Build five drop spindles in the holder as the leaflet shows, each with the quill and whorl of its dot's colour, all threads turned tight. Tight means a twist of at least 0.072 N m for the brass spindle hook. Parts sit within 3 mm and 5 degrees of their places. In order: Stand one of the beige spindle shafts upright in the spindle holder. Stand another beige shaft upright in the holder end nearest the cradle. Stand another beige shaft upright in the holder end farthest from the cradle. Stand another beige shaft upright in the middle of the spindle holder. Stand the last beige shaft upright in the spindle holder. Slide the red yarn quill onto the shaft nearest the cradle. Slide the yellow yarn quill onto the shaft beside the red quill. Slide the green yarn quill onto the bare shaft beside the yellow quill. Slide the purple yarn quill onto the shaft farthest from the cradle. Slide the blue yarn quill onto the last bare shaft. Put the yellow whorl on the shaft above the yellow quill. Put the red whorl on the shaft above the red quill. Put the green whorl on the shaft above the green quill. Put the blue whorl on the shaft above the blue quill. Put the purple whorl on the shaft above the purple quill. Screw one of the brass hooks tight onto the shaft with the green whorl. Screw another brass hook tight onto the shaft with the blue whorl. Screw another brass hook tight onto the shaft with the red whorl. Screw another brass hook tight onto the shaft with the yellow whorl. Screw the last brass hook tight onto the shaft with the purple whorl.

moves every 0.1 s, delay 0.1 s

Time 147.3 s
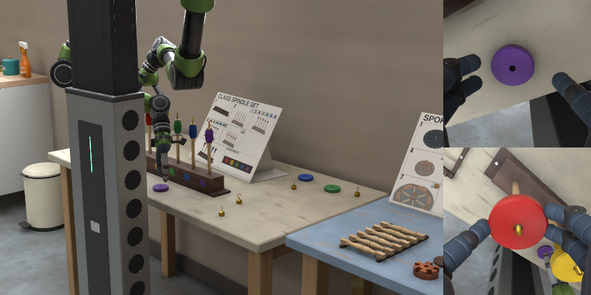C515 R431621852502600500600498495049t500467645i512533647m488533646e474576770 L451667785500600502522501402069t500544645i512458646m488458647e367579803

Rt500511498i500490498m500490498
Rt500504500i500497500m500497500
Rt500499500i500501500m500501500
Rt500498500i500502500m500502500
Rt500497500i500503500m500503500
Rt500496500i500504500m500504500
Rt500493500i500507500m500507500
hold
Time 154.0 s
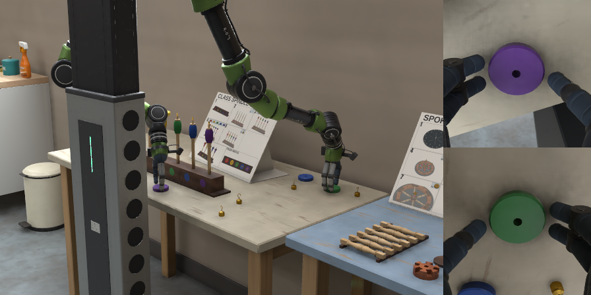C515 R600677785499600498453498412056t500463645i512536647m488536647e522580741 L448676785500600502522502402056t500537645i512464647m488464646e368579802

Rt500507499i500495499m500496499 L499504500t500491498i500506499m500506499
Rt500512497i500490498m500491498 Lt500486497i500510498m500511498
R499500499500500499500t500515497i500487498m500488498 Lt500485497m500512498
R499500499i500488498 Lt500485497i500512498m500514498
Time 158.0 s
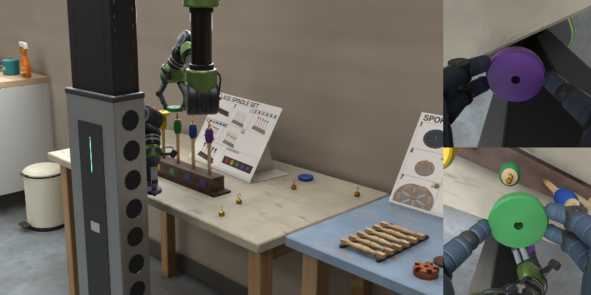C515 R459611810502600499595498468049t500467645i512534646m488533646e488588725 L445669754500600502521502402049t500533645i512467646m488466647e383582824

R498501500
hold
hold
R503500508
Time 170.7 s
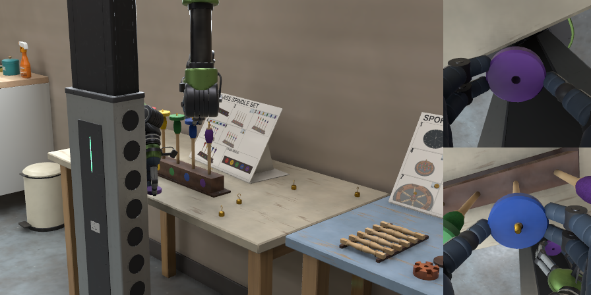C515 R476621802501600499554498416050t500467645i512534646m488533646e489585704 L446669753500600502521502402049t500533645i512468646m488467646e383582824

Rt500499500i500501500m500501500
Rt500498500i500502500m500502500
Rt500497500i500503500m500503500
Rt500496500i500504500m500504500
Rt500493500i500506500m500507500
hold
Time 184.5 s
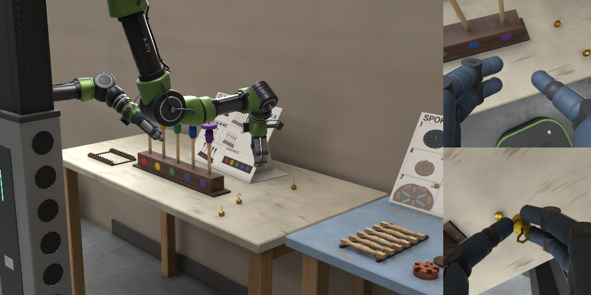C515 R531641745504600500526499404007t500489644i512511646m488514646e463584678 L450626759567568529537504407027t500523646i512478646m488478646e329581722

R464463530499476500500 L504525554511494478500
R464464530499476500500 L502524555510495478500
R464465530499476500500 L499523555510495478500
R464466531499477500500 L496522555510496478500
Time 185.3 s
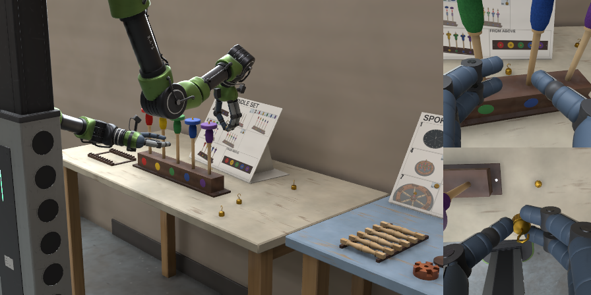C515 R506617766505600500575496434007t500489644i512511646m488514646e463581689 L450642798586518548549503413027t500523646i512478646m488478646e352587725

R462482538499477500500 L503507534505498489500
R461485539499476500500 L507504522502499494500
R461488541499476500500 L506501509
R460491542499476499500 L503500502
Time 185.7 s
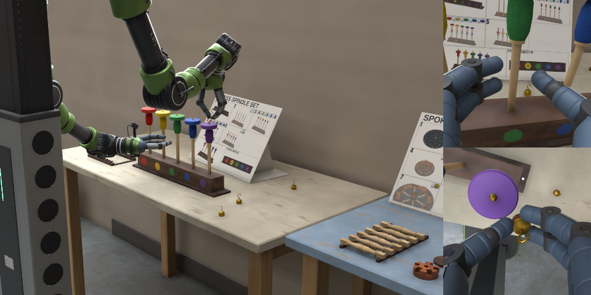C515 R493611779506600500590495458007t500489644i512511646m488514646e463577700 L450645812586500551551500414027t500523646i512478646m488478646e362588741

R459495544500477499500 L501499499
R459498545500477499500
R459500546499476499500
R460501546499476499500
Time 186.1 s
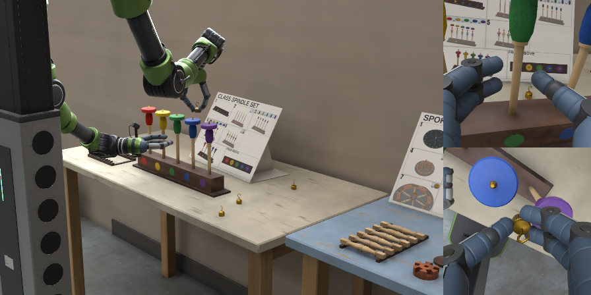C515 R478609795507600501599493485007t500489645i512511646m488514646e461571713 L451645813586500551551500414027t500523646i512478646m488478646e362588742

R462502543499478499500
R466504537500481499500
R474506527500485499500
R483508518500490500500
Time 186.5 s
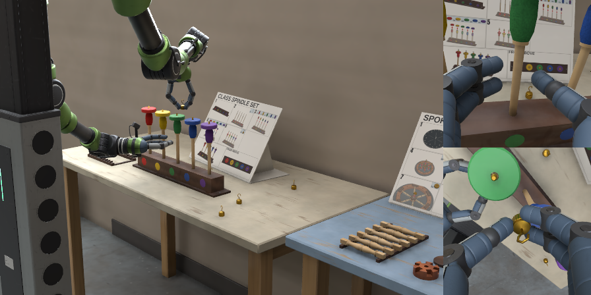C515 R465610810508600501599492512007t500489645i512511646m488514646e457559728 L451645813586500551551500414027t500523646i512478646m488478646e362588742

R492506509500495500500
hold
R499500499501499500500
R500499498
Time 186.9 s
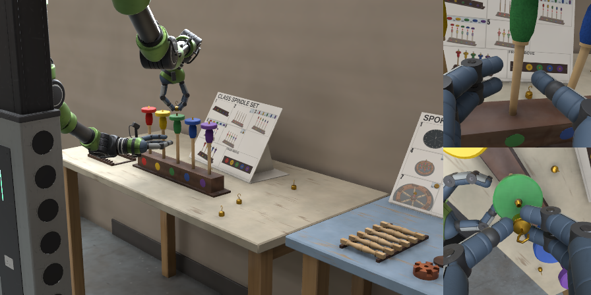C515 R460612816509600501597491521007t500489645i512511646m488514646e455554733 L451645813586500551551500414027t500523646i512478646m488478646e362588742

hold
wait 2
R501499498
L501499498
R501499497
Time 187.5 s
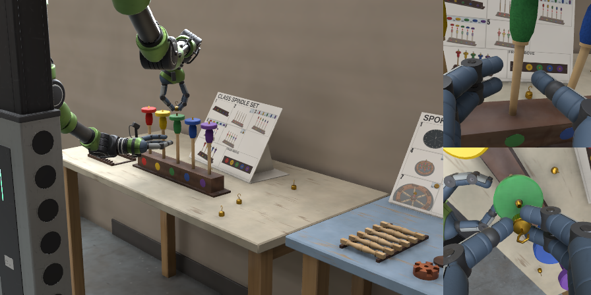C515 R460612816508600502597491522007t500489645i512511646m488514646e455554733 L451645813586500551551500414027t500523646i512478646m488478646e362588742

hold
hold
hold
R499502505499501503500
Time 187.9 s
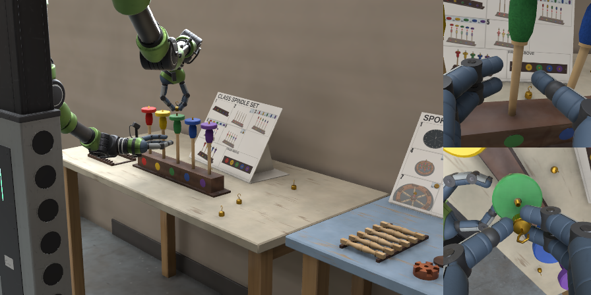C515 R461612815508600502597491522007t500489645i512511646m488514646e455554733 L451645813586500551551500414027t500523646i512478646m488478646e362588742

R499506510499501506500 L501499499
R499508510499501506500 L510500504501500500500
R499509504 L519502510
R499508500 L524503512
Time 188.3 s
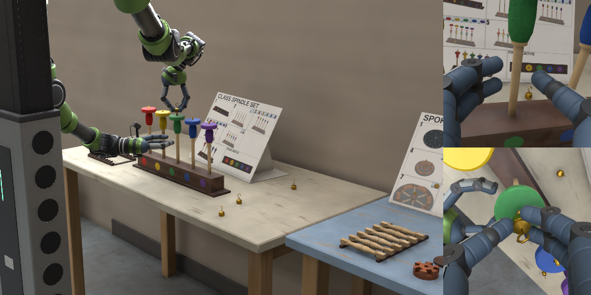C515 R460615818503600500598497521007t500489645i512511646m488514646e457549737 L453645814586500551551500414027t500523646i512478646m488478646e363587743

R500508498 L522502511
L514501506
hold
hold
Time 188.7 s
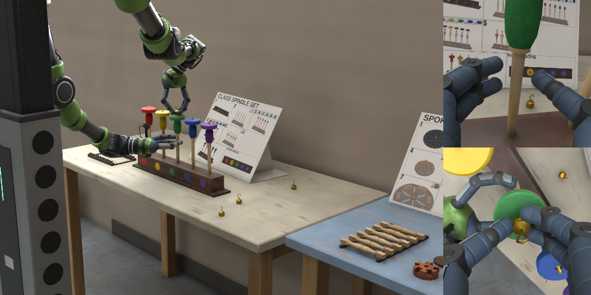C515 R460617819503600500598497521007t500489645i512511646m488514645e458547738 L460646817586500551551500414027t500523646i512478646m488478646e368586751

Ri500491496m500493498 Lt500496500i500504500m500504500
Lt500495500m500505500
L501499499t500495500i500504500
Lt500495500i500505500m500505500
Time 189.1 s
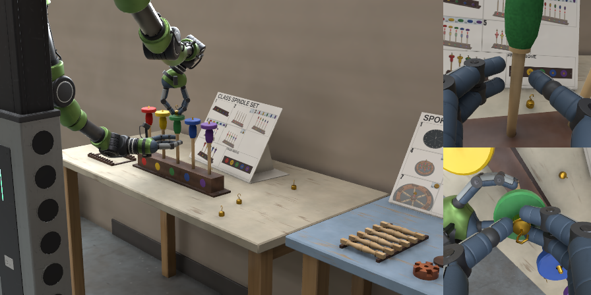C515 R460617819503600501598497521007t500489645i512511645m488514646e458547738 L460646817586500551551500414021t500519646i512481646m488482647e369586751

Lt500495500m500505500
L500499499t500495500i500504500m500505500
Lt500495500i500505500m500505500
Lm500502500
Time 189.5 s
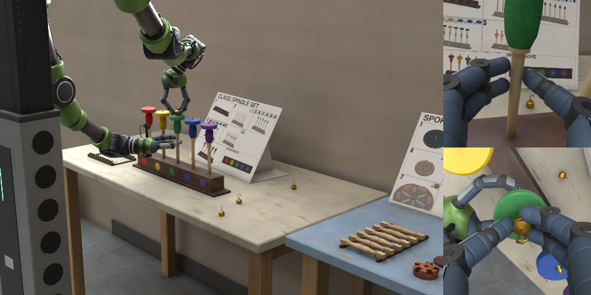C515 R460617819503600501598497521007t500489645i512511645m488514646e458547738 L460646817586500551551500414011t500514646i512485646m488486647e369586751

Lt500499500i500501500
Lt500494497i500503498m500505498
Lt500489495i500507497m500509497
Lt500486493i500510496m500511495
hold
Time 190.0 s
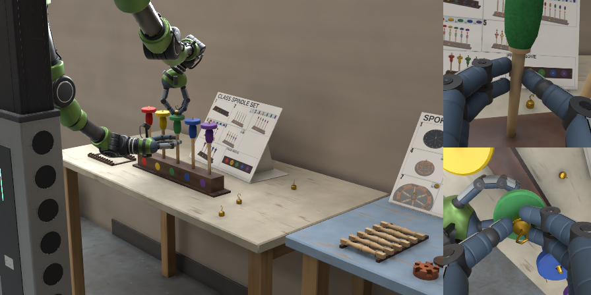C515 R460617819503600501598497521007t500489645i512511645m488514646e458547738 L460646817586500551551500414007t500512645i512487646m488487647e369586751

Lt500487494m500511495
hold
hold
R500502498500519500500 L500499498500494500500
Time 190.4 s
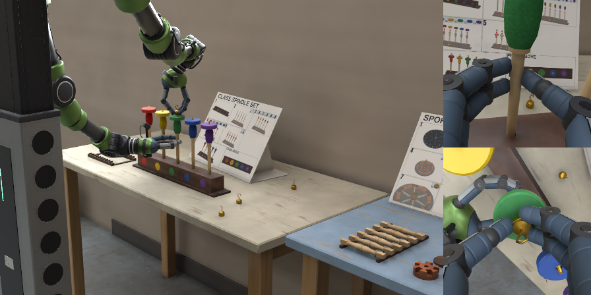C515 R460617819503600501598497521007t500489645i512511645m488514646e458547738 L460646818586500551551500414006t500511645i512487646m488488646e369586751

R500502499500538500500 L501499498500488499500
R500502499500557500500 L501499496501483499500
R501501498500565500500 L501499496501481500500
R501502498500570500500 L501499496500480500500
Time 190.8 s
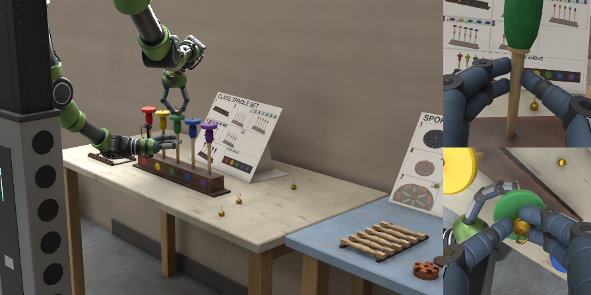C515 R460617819503600499599497486007t500489645i512511645m488514646e457555732 L460646818580499560560500420006t500511645i512487646m488488646e367587747

R501502499501571500500m500492498 L501499497500480500500
R501502499501569500500 L501499498500481500500
R501501500501562500500t500507498i500494498m500494498 L501499498500483500500
R501501500501545500500t500502499i500498499m500498499 L501499498500487500500
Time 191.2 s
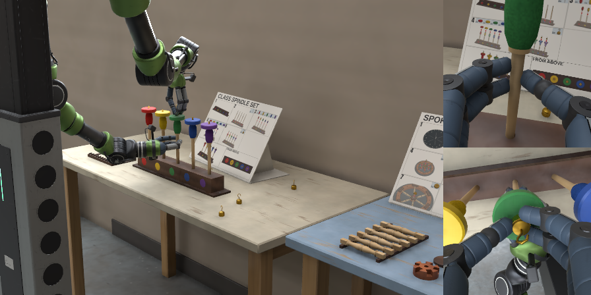C515 R461617819502600497556496417007t500488645i512510645m488513646e453566722 L460646817564499577577500436006t500511645i512487646m488488646e365587742

Rt500499500i500501500m500501500
R499501498501493499500t500498500i500502500m500502500 L499499499500502500500
R499500497500466499500t500497500i500503500m500503500 L498499500500510500500i500511495m500512495
R499499497500445500500 L498499500500515500500
